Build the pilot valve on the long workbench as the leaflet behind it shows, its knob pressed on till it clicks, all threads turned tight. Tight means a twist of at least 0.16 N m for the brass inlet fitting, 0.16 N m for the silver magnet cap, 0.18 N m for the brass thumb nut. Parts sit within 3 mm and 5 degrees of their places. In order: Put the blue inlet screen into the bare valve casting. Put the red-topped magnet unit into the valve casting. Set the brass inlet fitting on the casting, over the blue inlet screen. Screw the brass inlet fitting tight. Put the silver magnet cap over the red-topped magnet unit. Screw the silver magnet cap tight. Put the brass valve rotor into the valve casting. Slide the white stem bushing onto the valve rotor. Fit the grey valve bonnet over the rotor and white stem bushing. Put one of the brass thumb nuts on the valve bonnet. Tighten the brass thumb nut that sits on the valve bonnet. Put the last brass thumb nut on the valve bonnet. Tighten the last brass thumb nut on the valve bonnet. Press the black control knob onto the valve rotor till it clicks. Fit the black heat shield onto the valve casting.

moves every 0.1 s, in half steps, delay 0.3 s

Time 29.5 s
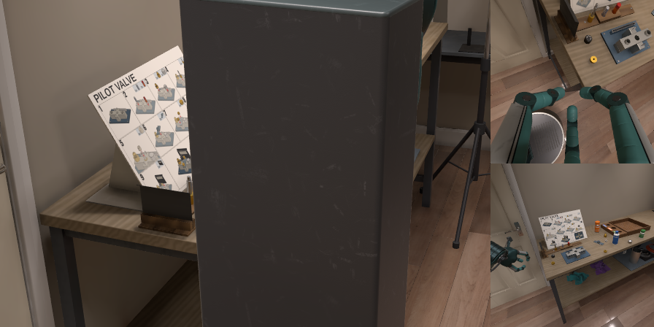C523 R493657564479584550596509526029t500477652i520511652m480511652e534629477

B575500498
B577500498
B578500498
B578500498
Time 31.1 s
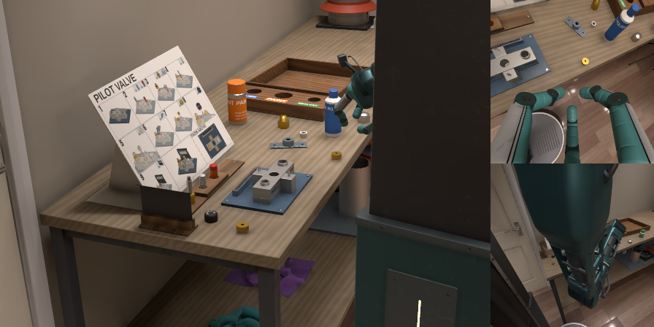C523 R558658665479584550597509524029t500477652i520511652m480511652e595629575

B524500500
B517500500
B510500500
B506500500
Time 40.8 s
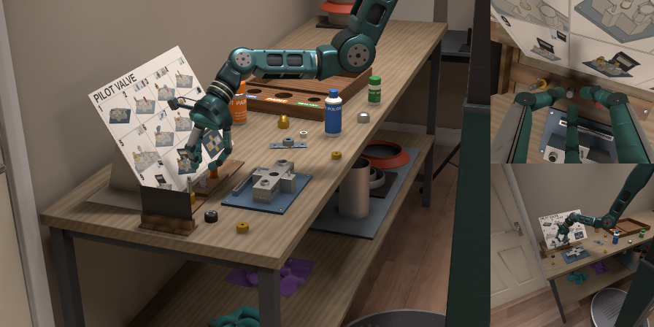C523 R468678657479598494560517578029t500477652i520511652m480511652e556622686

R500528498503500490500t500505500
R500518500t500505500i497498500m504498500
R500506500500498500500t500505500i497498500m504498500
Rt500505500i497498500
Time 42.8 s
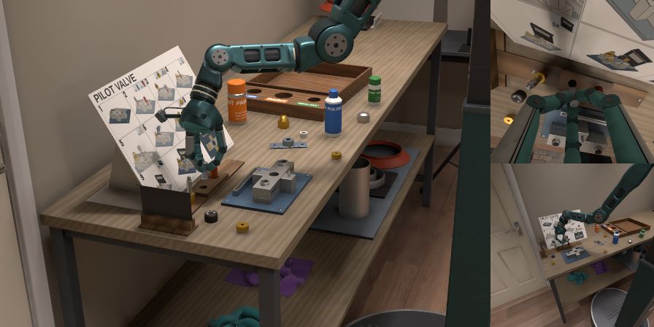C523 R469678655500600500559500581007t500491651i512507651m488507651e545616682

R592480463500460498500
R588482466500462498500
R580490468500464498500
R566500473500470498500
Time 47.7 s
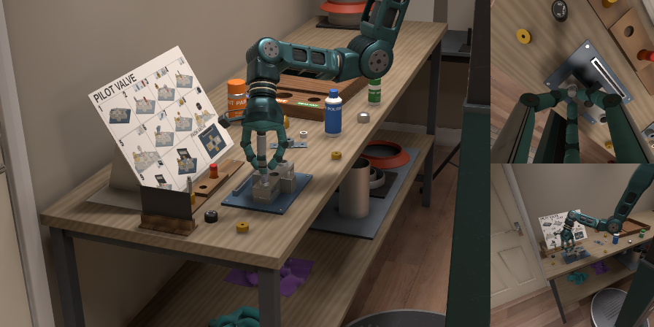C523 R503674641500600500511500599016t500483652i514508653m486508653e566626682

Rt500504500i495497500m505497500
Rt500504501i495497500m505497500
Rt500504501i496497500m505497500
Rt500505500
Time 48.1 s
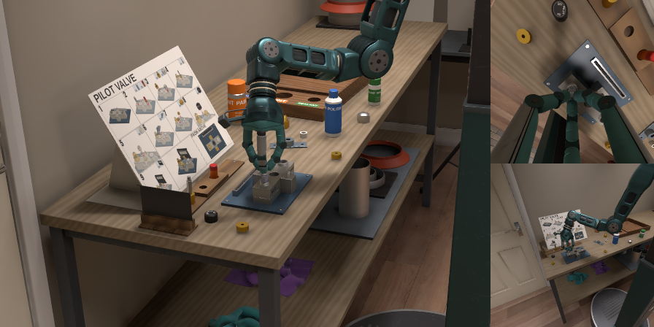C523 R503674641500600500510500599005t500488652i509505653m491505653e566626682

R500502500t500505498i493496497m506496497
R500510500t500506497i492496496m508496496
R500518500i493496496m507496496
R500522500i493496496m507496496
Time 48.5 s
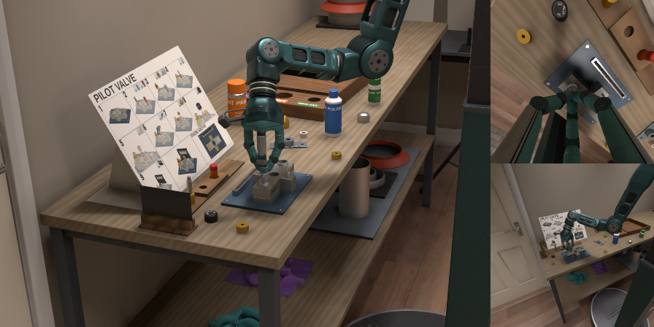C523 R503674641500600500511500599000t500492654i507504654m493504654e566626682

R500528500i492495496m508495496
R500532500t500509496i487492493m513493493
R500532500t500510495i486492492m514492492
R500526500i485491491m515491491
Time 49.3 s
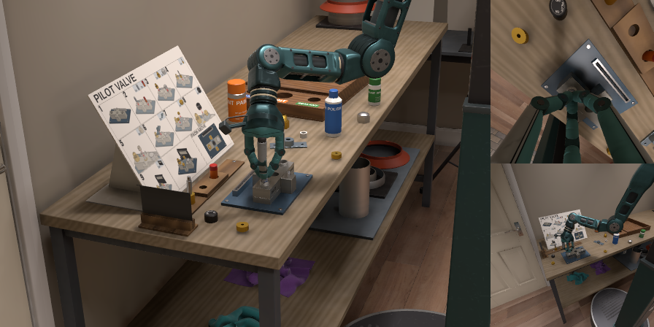C523 R503678641499600500511501599000t500493653i507504654m493504654e566626682

R500518498t500514492i480488486m520488486
R500512498i479488486m521488486
R500506498t500515491i478487484m522487484
R500498500
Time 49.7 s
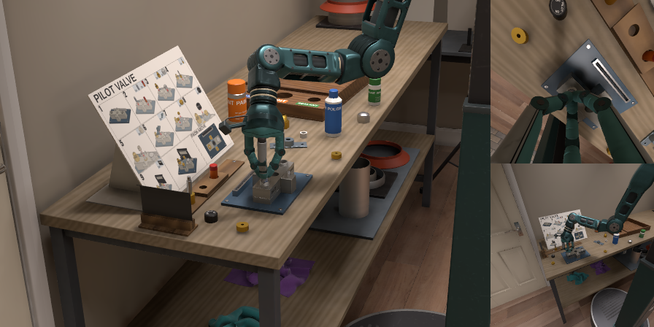C523 R503678641499600500511500599000t500493652i507504654m493504654e566626682

R498484500t500507494i486492489m514492489
R494472504498504504500t500493499i502501496m498501496
R478472522497510514500t500483500i514508499m486508499
R463482541494518523500t500483501i515509500m485509500
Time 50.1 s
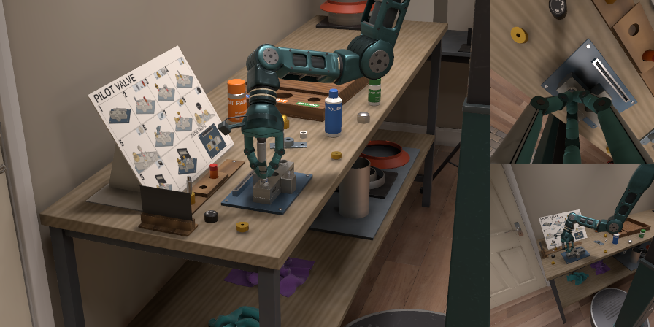C523 R503677641500600500511500599000t500494652i506503654m494504653e567626682

R454488552492522527500m488507502
R450490552490522529500
R450492552490522529500
R450492552490522529500
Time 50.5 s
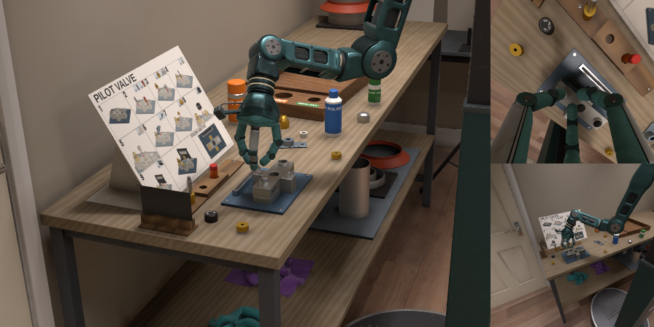C523 R498673647489599498519504598025t500477652i517510652m482510651e569627684

R451492550490522529500
R451490550488522529500
R450490552486520529500
R451494550484518527500
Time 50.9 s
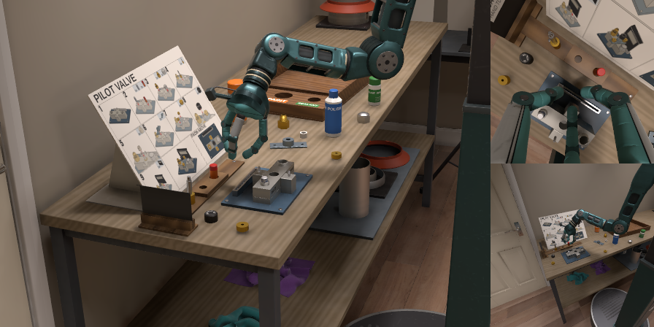C523 R487670657469595494532517593032t500475652i521512652m479512652e574628688

R461508539488516523500
R472522528491512517500
R485528515
R494526506498502504500
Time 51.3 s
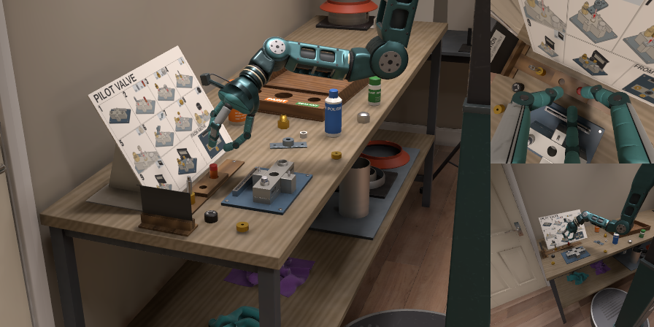C523 R476669667450586490540533586032t500475652i521512652m479512652e577629691

R500516500
hold
hold
R500502498503500488500
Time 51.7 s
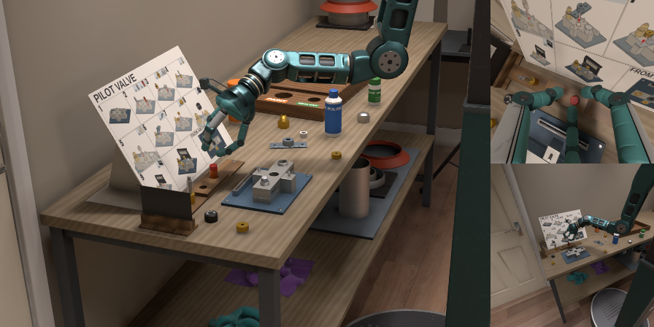C523 R473673670445583489541538583032t500475652i521512652m479512652e578629691

R498506498504500478500
R494510498506500469500
R496514498505500466500
R496512498507500463500
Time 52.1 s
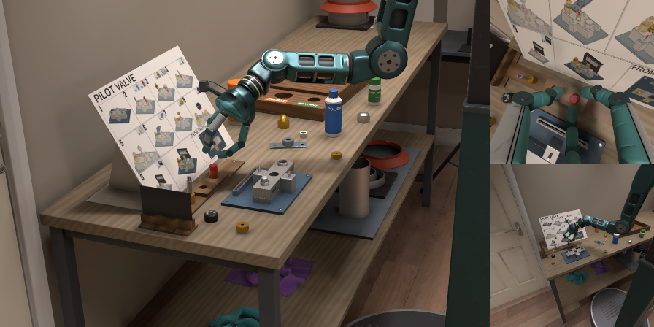C523 R474674670447584490542536583032t500475652i521512652m479512652e577629691

R498512500507500463500
R498512498507500465500
R496516498505500466500
R496524498506500468500
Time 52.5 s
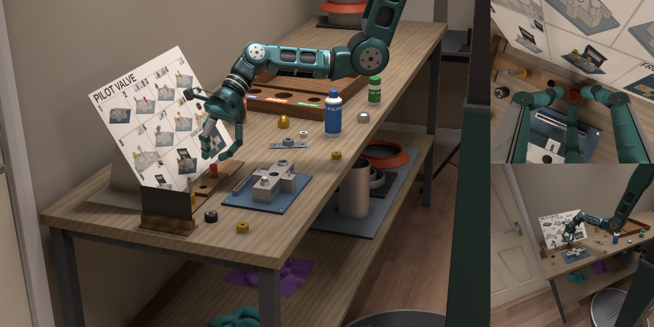C523 R473677670471595495549520585032t500475652i521512652m479512652e567626691

R496530500506500471500t500502500i498499500m502499500
R498532500505500482500t500504500i496498500m504498500
R500530500501500492500m504497500
R502518500t500504500i496498500m504497500
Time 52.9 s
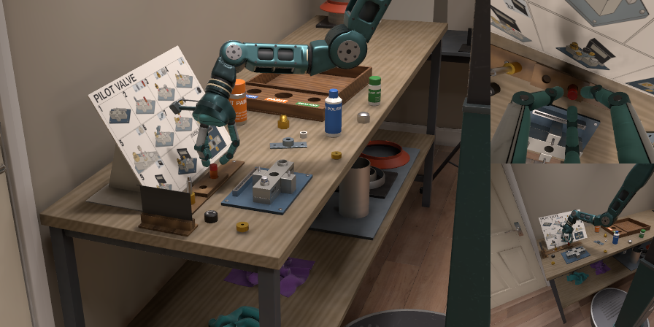C523 R473682669494600499552504585032t500475652i521512652m479512652e553621689

R502506500500498500500t500504500i496498500m504497500
Rt500504500i496498500m505497500
R500500500500500500500t500504500i496498500m505497500
Rt500504500i496498500m505497500
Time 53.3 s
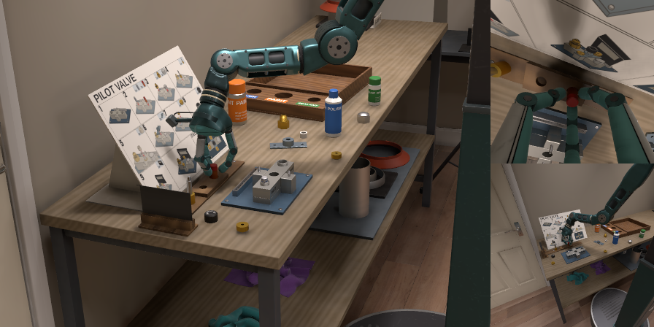C523 R473686669500600500552500585023t500480652i517510652m484509653e548618689

Rt500503499i495497498m506497497
Rt500513493i483490489m518490488
Rt500522487i472484479m528484478
Rt500524485i469482476m531482475
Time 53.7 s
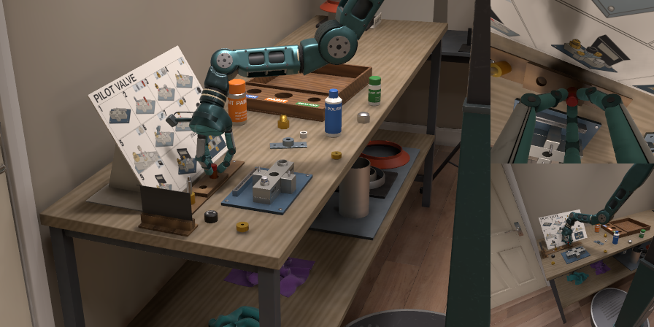C523 R473686669500600500552500585016t500483653i515508653m487508654e548618689

Ri470483477
R498498500
R500484500
R502468500
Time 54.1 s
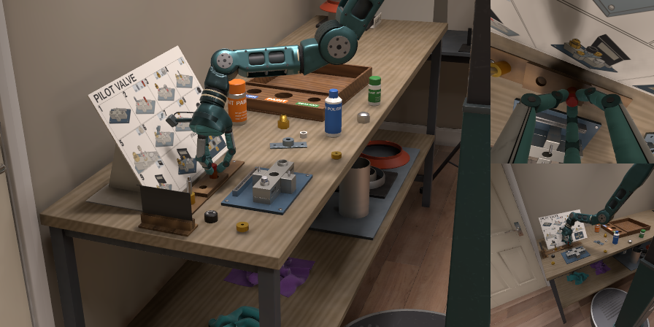C523 R473686670500600500552500585012t500485651i513508652m489507652e548618689

R508454499500498500500
R520448499500496500500
R552454498500492500500
R582468498500488500500
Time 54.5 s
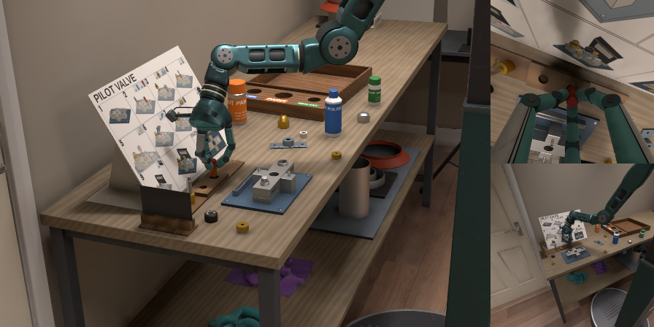C523 R473683670500600500552500585012t500485651i513508652m489507652e548618689

R602478497500486498500
R608478496500484498500
R610478496500484498500
R606480496500484500500
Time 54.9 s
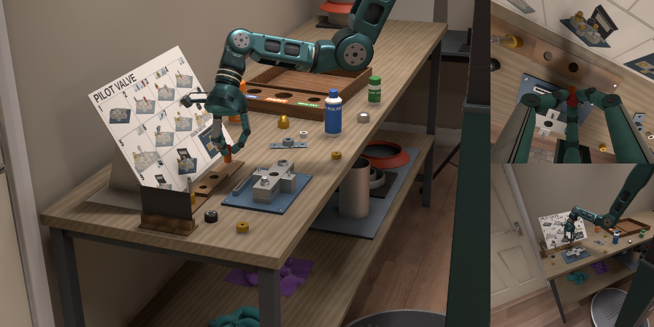C523 R483675669500600500547500588012t500485651i513508652m489507652e557623689

R594490495500486498500
R576500496500488498500
R544512499
R516520501
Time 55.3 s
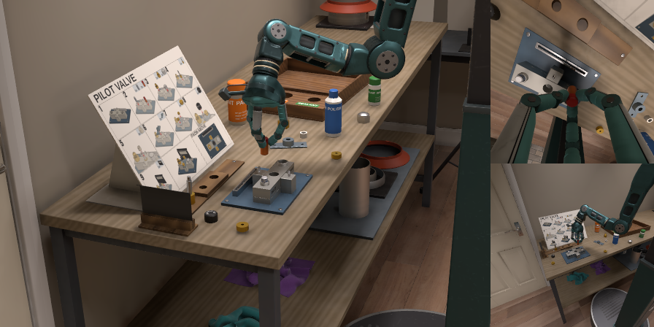C523 R507670668499600500536500593012t500485651i513508652m489507652e575628690

R500518500
R498512500
hold
hold
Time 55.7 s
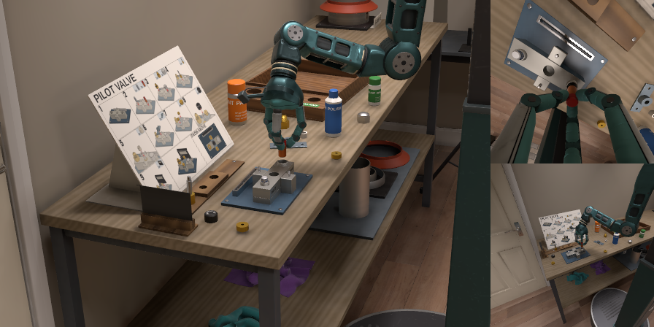C523 R515672668500600500533500595012t500485651i513508652m489507652e585629691

hold
R500504500
R498510498502500500500
R500514498
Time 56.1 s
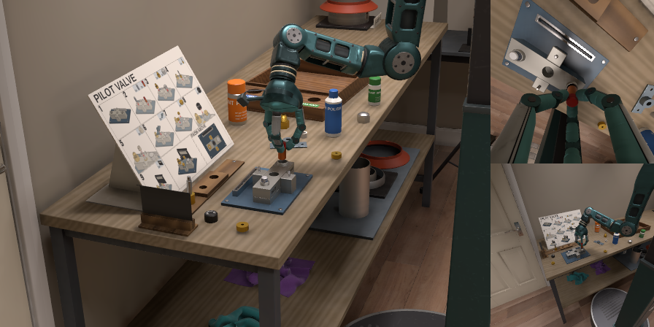C523 R515673668500600500533500595012t500485651i513508652m489507652e585629691

R500514498
R502514500
R500516500
R500524500
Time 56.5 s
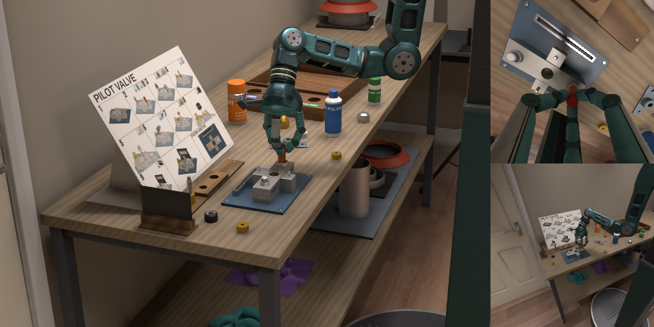C523 R515675668500600501533499594012t500485651i513508652m489507652e585629691

R498526500
R500530500
R500530500
R500526500
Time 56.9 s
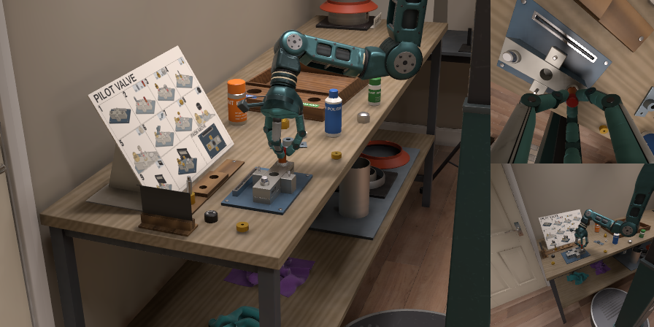C523 R515677668500600501533499595012t500485651i513508651m489507652e585629691

hold
hold
hold
R500506500
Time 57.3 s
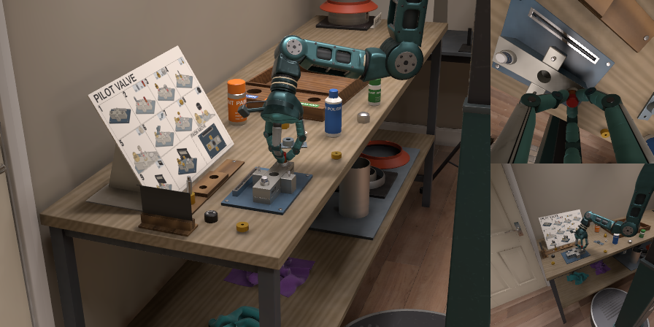C523 R515680668500600501533500595012t500485651i513508651m489507652e586629691

R500502500t500517491i477487484m524487483
R498500500t500506498i491495496m509495496
Rt500499500i500500501m499500500
Ri501500500
Rt500499499i501501499m499501499
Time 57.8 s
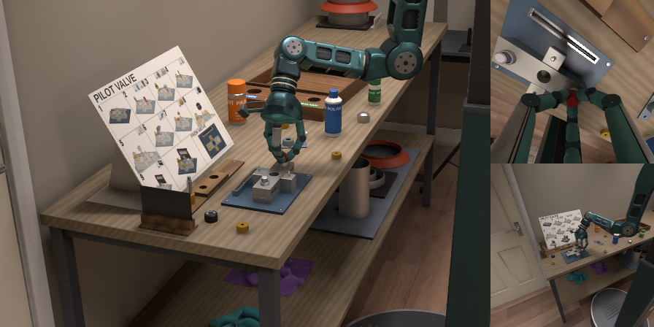C523 R515680668500600501533499595012t500485651i513508652m488507652e586630691

R500502500t500498499i502501499m499501499
hold
Rm499501500
R500498500
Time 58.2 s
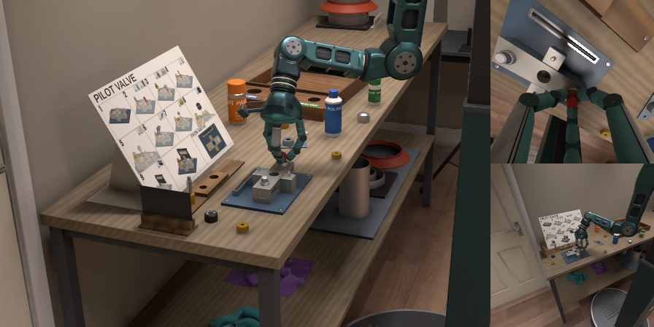C523 R515680668500600501533499595017t500483651i515509652m486508652e586630691

R500488500t500501500
R500476500t500500501i501501500m497502500
R498468500t500498502i502501501
R498470500498500500500m497502501
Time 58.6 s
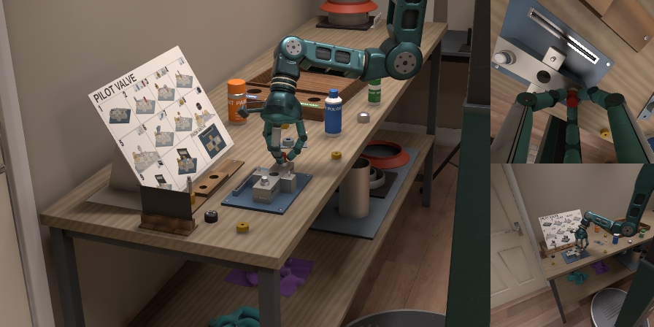C523 R515680668500600501533499595020t500481651i516509652m485509652e586630691

R500480500
Rt500499500
hold
Rt500503500i498499500m503498500
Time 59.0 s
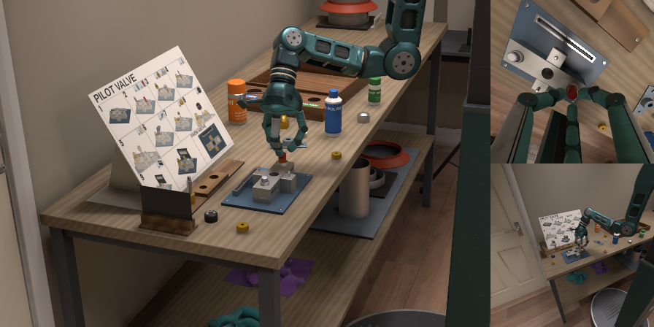C523 R515674668500600500533500595024t500480652i518510652m482510652e585629691

Rt500505500i496497500m505497500
hold
Rt500505500i495497500m505497500
Rt500505500i495497500m505497500
Rt500505500i495497500m505497500
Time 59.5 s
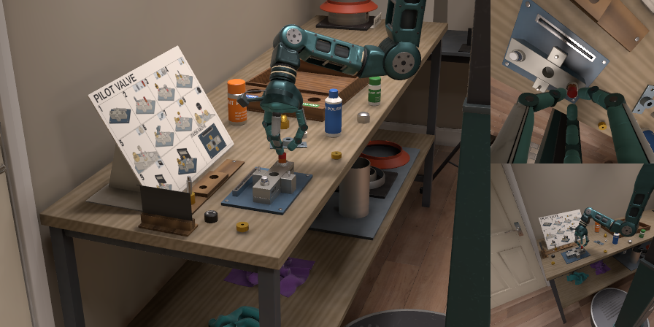C523 R515673668500600500533500595021t500482652i517510653m484509653e585629691

Rt500505500i495497500m505497500
Rt500505500i495497500m505497500
Rt500505500i495497500m505497500
Rt500505500i495497499
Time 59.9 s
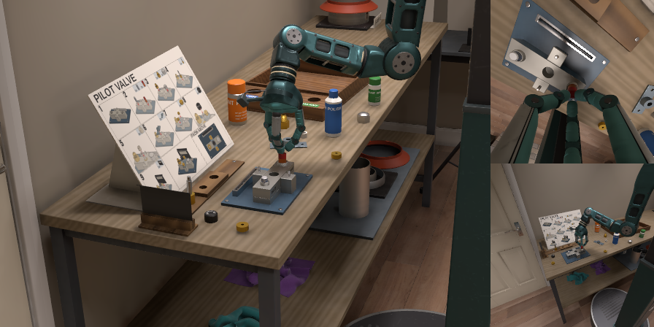C523 R515674668500600500533500595008t500488652i511506653m489506653e585629691

R500502500t500504498i494496496m507496496
R500510500t500505497i493496496m508496495
R500520500t500505497i493496496m508495496
R500526500
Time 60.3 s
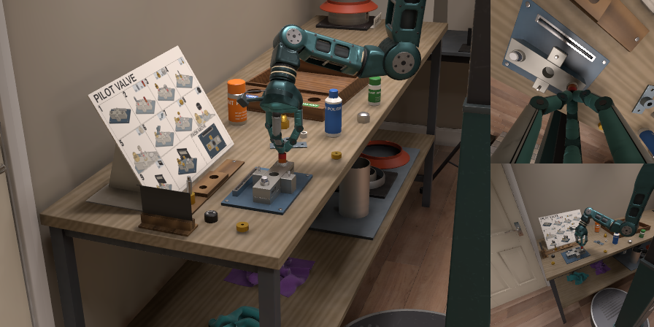C523 R515674668500600500533500595000t500492653i507504654m493504654e585629691

R500534500m507496497
R500538500
R500538500
R500532500
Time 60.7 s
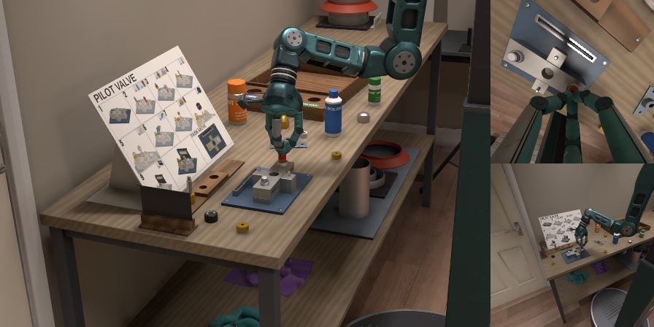C523 R515675668500600500533500595000t500492653i507504653m494504653e585629691

Rm506496497
hold
Ri494497498
hold
